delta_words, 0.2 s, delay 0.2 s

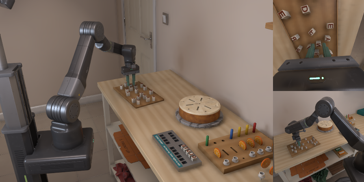R -66 738 1713, 0 100 -1, -93 0 -37, 27. Base. Camera 802, -2 42 91, 100 4 0

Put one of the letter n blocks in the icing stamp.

R left 2 down 2 away 5 tipaway 0 B500500500
